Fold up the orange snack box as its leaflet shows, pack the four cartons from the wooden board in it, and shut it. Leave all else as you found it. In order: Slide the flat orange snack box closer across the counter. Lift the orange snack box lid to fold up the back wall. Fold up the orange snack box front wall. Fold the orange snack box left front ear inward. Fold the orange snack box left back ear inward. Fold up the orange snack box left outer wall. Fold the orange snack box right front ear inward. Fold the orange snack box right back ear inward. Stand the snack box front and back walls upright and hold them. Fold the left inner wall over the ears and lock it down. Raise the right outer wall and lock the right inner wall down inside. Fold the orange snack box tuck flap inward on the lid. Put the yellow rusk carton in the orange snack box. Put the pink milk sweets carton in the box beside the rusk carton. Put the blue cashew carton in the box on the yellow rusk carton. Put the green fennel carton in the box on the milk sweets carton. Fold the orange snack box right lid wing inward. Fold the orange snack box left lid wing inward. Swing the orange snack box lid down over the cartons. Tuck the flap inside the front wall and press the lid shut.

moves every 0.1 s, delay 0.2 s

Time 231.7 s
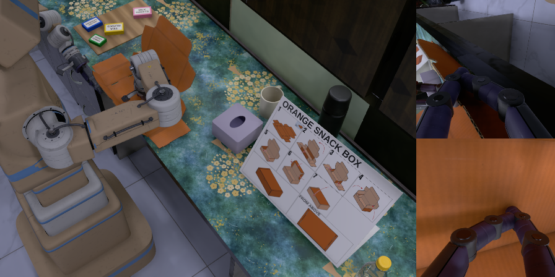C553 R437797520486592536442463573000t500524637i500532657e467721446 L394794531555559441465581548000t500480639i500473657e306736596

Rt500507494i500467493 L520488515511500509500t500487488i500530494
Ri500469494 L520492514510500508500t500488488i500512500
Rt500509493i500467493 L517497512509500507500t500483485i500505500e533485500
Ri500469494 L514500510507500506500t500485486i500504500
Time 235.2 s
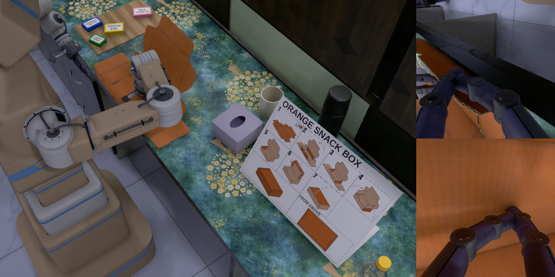C553 R438797520486592536442462573000t500524637i500533657e467721446 L384793545553564444462576552000t500475637i500467657e296728594

R508509478t500507494i500466494 Lt500493493i500511499
R508509480t500506495 Lt500490491i500512499
R507509482t500508493 Lt500493494i500512499
R506509485t500507495 Lt500493494i500512499
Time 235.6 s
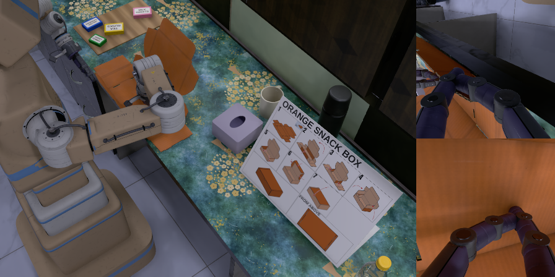C553 R440798514486592537442462572000t500526636i500536657e470722439 L384793545553564444462576552000t500475637i500467656e296728594

Rt500507494 Li500511499
Rt500505495i500463493 Lt500493495
R501509494t500506495 Lt500492493i500512498
Rt500506495 Lt500493494i500511499
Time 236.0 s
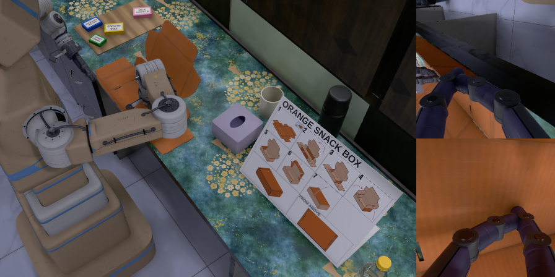C553 R442798512486592537442462572000t500527635i500538657e471722437 L384793545553564444462576552000t500475637i500467656e296728594

Ri500461493 Lt500491491
Rt500504496 Lt500493494i500511500
R502509493i500462493 Lt500494494
R504509490t500504497i500461493 Lt500493493
R506509487i500462493 Lt500493494i500511500
Ri500461493 Lt500494494i500512499
Ri500462493 Lt500494495i500513499
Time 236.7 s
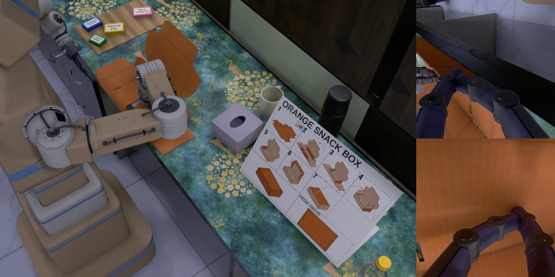C553 R442798511485592537442462572000t500528636i500538657e472723435 L384793545553564444462576552000t500474637i500466656e296728594

R499510497i500460493 Lt500492493
R497510500i500462493 Li500511499
R497510499i500461492 Lt500494495
R498510498i500464493 Lt500494494i500513498
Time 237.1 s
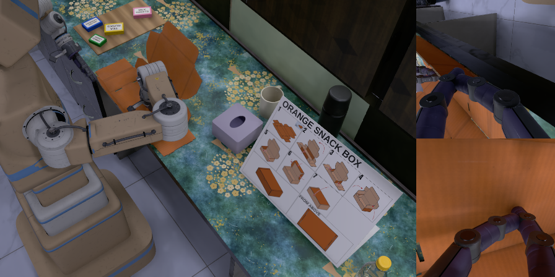C553 R443798510485592537442462572000t500528636i500537656e472723435 L384793545553564444462576552000t500475637i500467656e296728594

Ri500466493 Lt500493493i500511499
Rt500504496 Lt500494495i500511500
Ri500467494 Lt500495495
Li500511500
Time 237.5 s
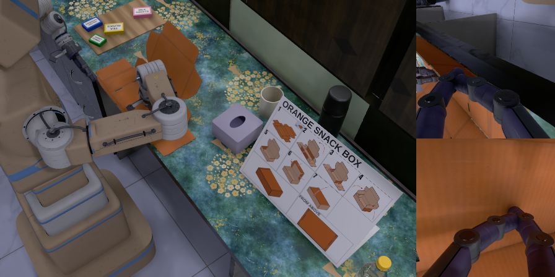C553 R442798511485592537442462572000t500527636i500534656e471722436 L384793545553564444462576552000t500474636i500467656e296728594

L500499498501501501500t500494494i500513499
Rt500505495i500467495 L502499494506502505500t500493494i500511499
R500510496 L504498490511503510500t500492494
R500509496 L505498488514504512500t500494495
Rt500505495i500463493 L506498490515504512500t500493495i500513498e551492510
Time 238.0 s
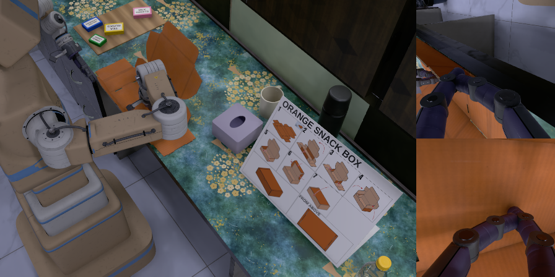C553 R442797511485592537442462572000t500527636i500533656e471722436 L384794544550567446460574555000t500475637i500468656e298728595

Ri500466494 L510493502513502509500t500493494i500511499
Ri500464493 L516487512510500507500i500513498
Ri500467494 L523483514510499507500i500511500
Rt500506496 L527483508510500508500
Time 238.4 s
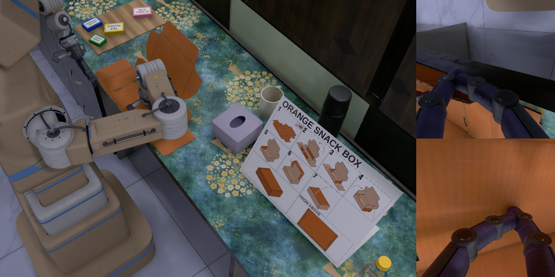C553 R442797511485592537442462572000t500526636i500533656e471722436 L387793542536584459453554569000t500474637i500467656e316726599

Rt500507494i500464492 L530484499510500508500t500494494
Rt500509492i500467493 L529487491509499506500
Rt500507494 L525491484507499504500i500513499
Rt500507495 L521494480505499503500t500493494i500511499e541483483
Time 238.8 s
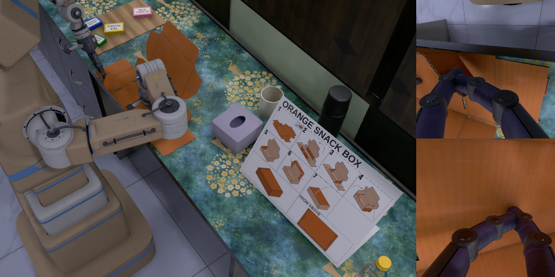C553 R442797511485592536442462572000t500526637i500533656e471722436 L397787546527592471448539576000t500474637i500467656e335718598

Rt500505496 L514498478e530483485
Rt500505496 L509500478t500492493i500512499e522490487
L503503479t500494495i500511499
Rt500505497 L500503481t500494494i500510500
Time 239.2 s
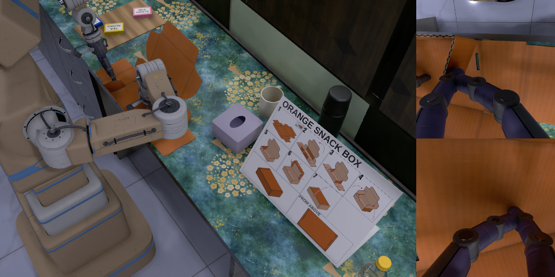C553 R442797511485592536442462572000t500527637i500534656e471722436 L406785539522595478445531578000t500475637i500467656e353711591

L497504484t500492493
Rt500505496 L495503487t500494494
L496502492i500513499
Lt500493493i500512499
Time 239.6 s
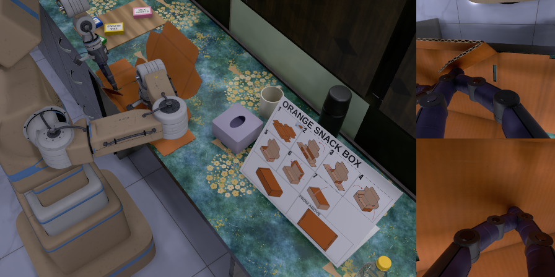C553 R442797511485592537442462572000t500527637i500534656e471722436 L406787531523595478445531578000t500474637i500466657e359711587

Rt500504495i500467494 Li500511499
Lt500493494
hold
Rt500505495 L500498501t500492494i500513499
L502495510t500490492i500511499
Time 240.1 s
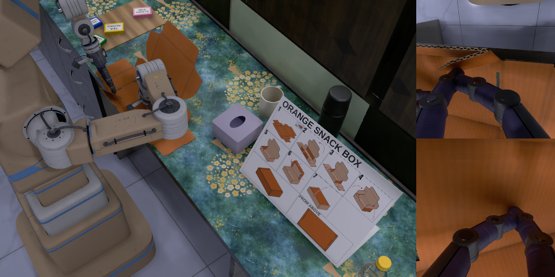C553 R442797511485592537442462572000t500526636i500534656e471722436 L406787530523595478445531578000t500475636i500467656e360712587

Ri500467494 L503493520t500494495
Rt500505496 L499493527t500494495i500513498
L493495529t500494495i500512499
L485498526t500494495
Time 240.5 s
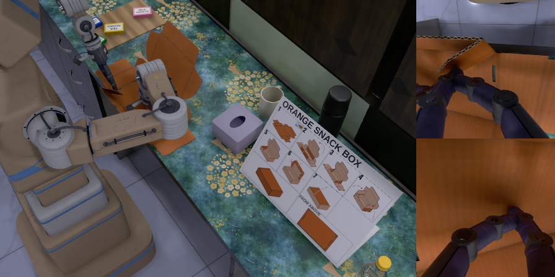C553 R442797511485592537442462572000t500526636i500534656e471722436 L407786535523595478445531578000t500474637i500466656e354711590

Rt500507495 L481500524t500494494
Rt500509493 L495499531501500501500
Rt500506495 L514498541502500502500i500512500
Ri500467493 L522499546502500502500e502494499
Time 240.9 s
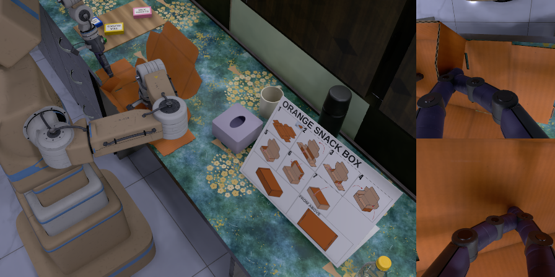C553 R442797511485592537442462572000t500526636i500534656e471722436 L401785545523595478445531578000t500473636i500466656e345712594

L523500548502500501500
Rt500506496 L522501547502500500500i500512499
L523504545
L531507535t500494495i500513498
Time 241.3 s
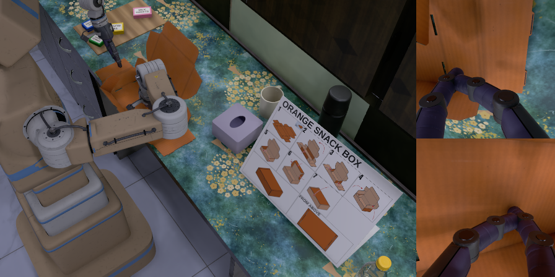C553 R442797511485592536442462572000t500527636i500534656e471722436 L409785564520596479445529578000t500474636i500466656e344710595

Rt500505495 L539510521i500511499
Ri500467494 L541513497t500493494i500511499
Rt500505494 L536514478
Ri500467495 L521508478t500495496
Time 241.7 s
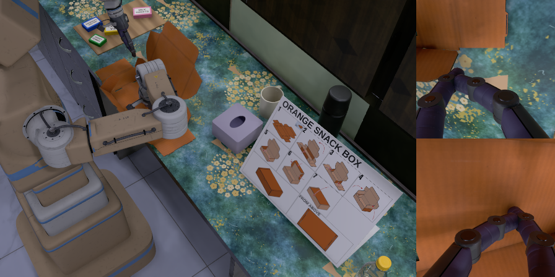C553 R442797511485592536442462572000t500527637i500534656e471722436 L421788579520596479445529578000t500474636i500467656e354711590

L505500489t500495495
L489492493i500511500
Ri500463493 L479487490t500495495
Ri500466494 L477486483
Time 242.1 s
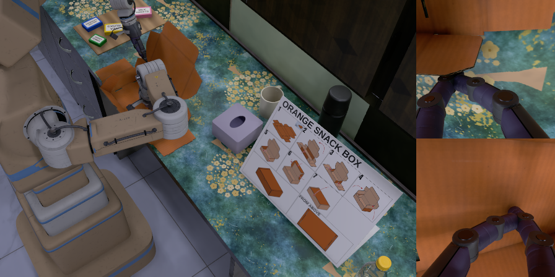C553 R442797511485592537442462572000t500527636i500534656e471722436 L431792573520596480444528578000t500474636i500467656e363713585

L481486477i500512499e487492507
L489487473i500511499
Rt500506495i500464492 L496489471i500511499
Ri500466493 L505493472
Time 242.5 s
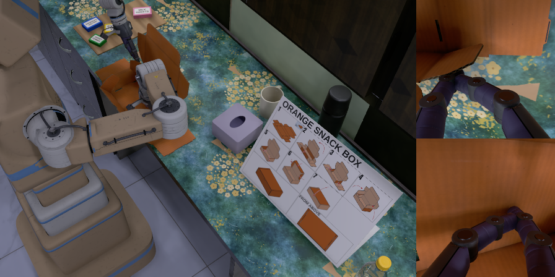C553 R442797511485592537442462572000t500526636i500534656e471722436 L423787567521596481444528578000t500474637i500467656e356711589

Ri500467493 L511496473i500510500
Rt500506496 L515499478t500492493
L517501482t500493493
Rt500505496 L517503489
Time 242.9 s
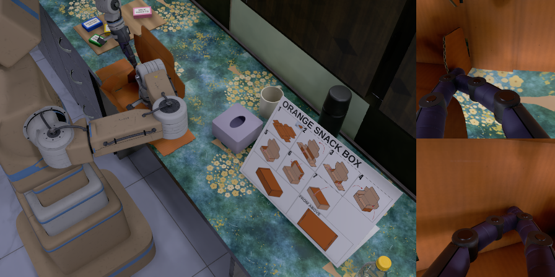C553 R442797511485592537442462572000t500526636i500533656e471722436 L424784556521596481444527578000t500475637i500468656e360710587

Ri500467494 L516504494t500493494
L515505497t500494495i500512499
Rt500505495 L512504499i500511499
L507502500t500492494
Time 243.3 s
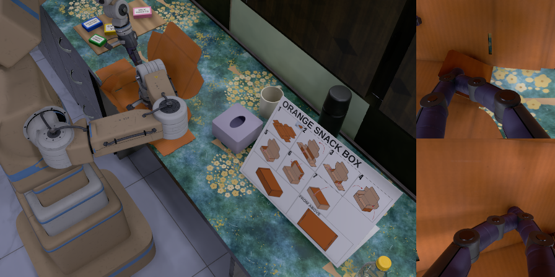C553 R442797511485592537442462572000t500527637i500534656e471722436 L432786551520596480444528578000t500475637i500467657e368711581

Li500512498
Li500511499
Lt500491492i500511499
Rt500505496 Lt500494494
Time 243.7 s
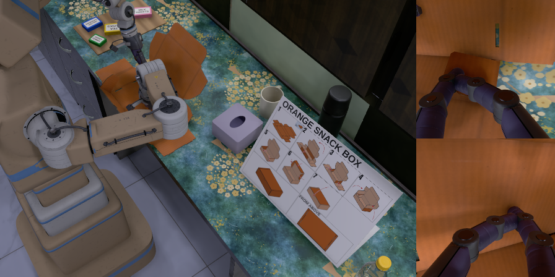C553 R442797511485592537442462572000t500526636i500534656e471722436 L435787551520596480445528578000t500474637i500467656e370711579

Lt500494495
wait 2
Rt500505496 Li500512499
L497498500
L488495501
L479492502
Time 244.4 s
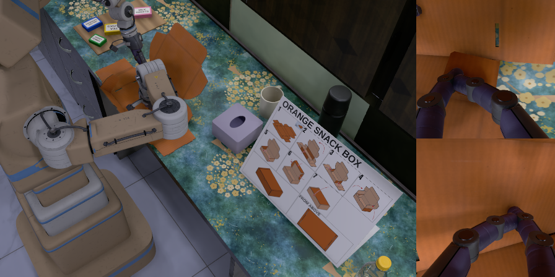C553 R442797511485592537442462572000t500526637i500534656e471722436 L435787551520596480445528578000t500473636i500466656e370711580

L474491508i500512500
L474493515t500495494
Rt500505495 L479498522
L481501527
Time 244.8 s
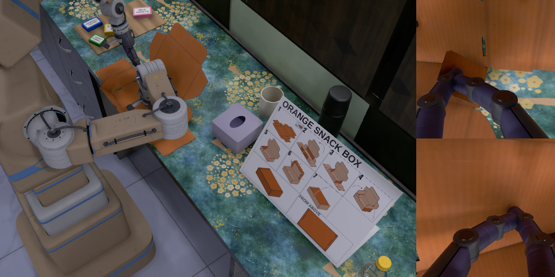C553 R442797511485592537442462572000t500526637i500534656e471722436 L426784553521596481444528578000t500473636i500466656e364710584

L471502528500500500500t500494495i500513499e468500518
L458502527501500499500i500511499
Rt500505496 L451503527501500498500t500493494i500512499
L451505528500500498500i500511499
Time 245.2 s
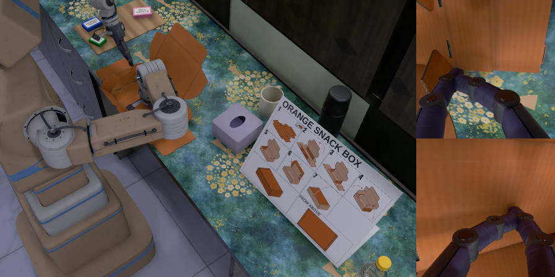C553 R442797511485592537442462572000t500526636i500534656e471722436 L416785565521596481445528578000t500474636i500467656e352711591

L456513528t500495496i500514498
L465521526t500494496
Rt500505496 L479524516t500493495i500511499
L492521506501500500500t500493494
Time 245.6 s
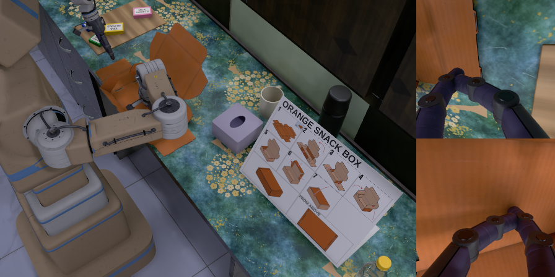C553 R442797511485592536442462572000t500526637i500533656e471722436 L396789576524595481445530578000t500474637i500467656e330714598

R500509496 L499512500t500495495
Rt500505495
L500499499i500512500
Ri500467495
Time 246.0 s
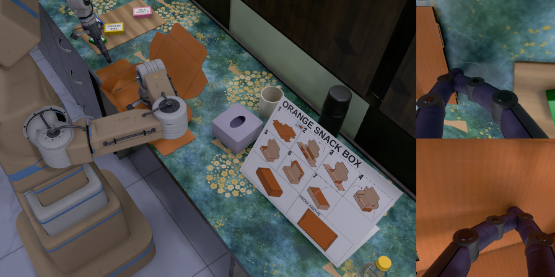C553 R442797511485592536442462572000t500526636i500533656e471722436 L393797580524595482446529579000t500474636i500466656e324719599

hold
Ri500467494 Lt500495495i500514499
Ri500464493 Li500512499
Ri500467494 L500498499t500495495i500513498
Ri500467493 Li500511499
Rt500506496i500465492
Ri500467493
Rt500506495i500464492
Rt500507493i500468494 L501499498t500495496
Rt500505495 L502499497i500511499
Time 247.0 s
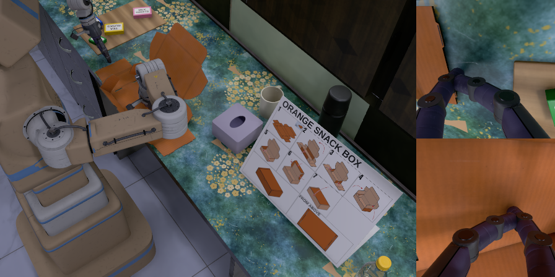C553 R442797511485592536442462572000t500526637i500533656e471722436 L393797580524595482445529579000t500474636i500467656e324718599

Rt500505495i500468495 L503499496
L503498496t500493494
Ri500467494 L502498496t500493495
L502499496t500494495
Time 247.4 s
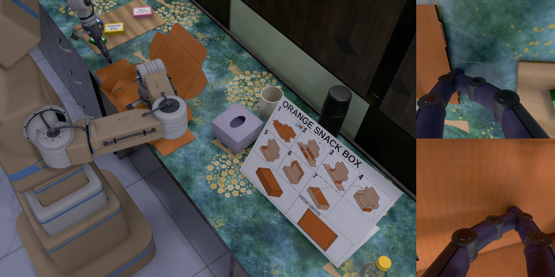C553 R442797511485592536442462572000t500526637i500533656e471722436 L394797579524595482445529579000t500474636i500467656e325718599

Ri500465493 L502499495i500511500
Ri500467494 L502499495t500494494
Ri500467493 L502499495t500494494
Rt500506496i500465492 L503499494i500510500
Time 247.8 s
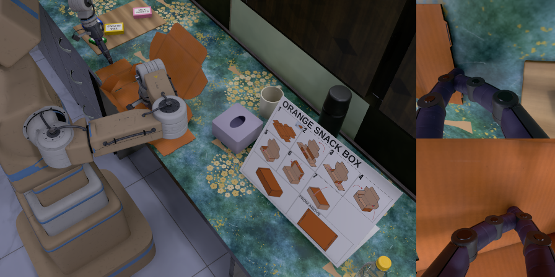C553 R442797511485592536442462572000t500525637i500533656e471722436 L395797578524595482445529579000t500474637i500468656e326719599

Ri500468493 L504498493t500493493i500511500
L500499499t500492492i500512500
Rt500506494i500468494 L499499500t500491491i500513500
Rt500505495 Lt500492492i500512500
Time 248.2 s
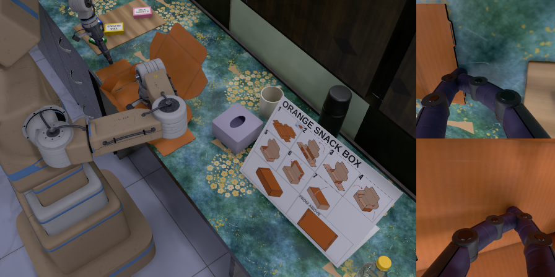C553 R442797511485592536442462572000t500526637i500532656e471722436 L395797577524595482445528579000t500477638i500471656e327718599

Rt500505495 Li500510500
Lt500490491i500508500
Li500507500
Lt500490492i500508499
L501499497499501500500t500492494i500511498
L502499496t500491493i500513498
L502496496t500490492i500509499
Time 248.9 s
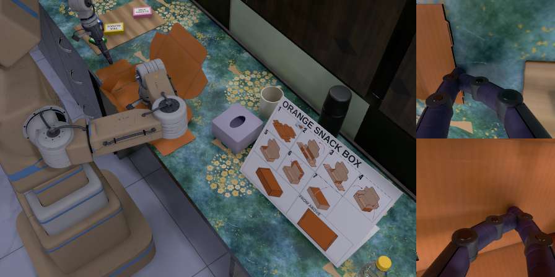C553 R442797511485592536442462572000t500526636i500533656e471722436 L395797578524595482445529579000t500477638i500469657e327719599

L501493497i500508500
Rt500505496 L501490496t500492493
L502489496
Ri500467493 L503489495t500491491i500509500
